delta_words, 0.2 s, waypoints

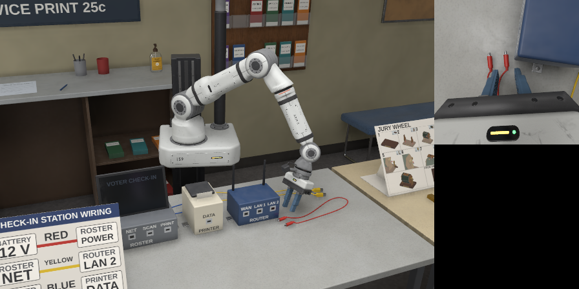R 278 868 1418, -31 93 -21, -55 0 83, 30. Base. Camera 920, 0 40 92, 100 -1 0

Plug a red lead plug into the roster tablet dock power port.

R left 5 down 10 cw 1 close 12 B500500500
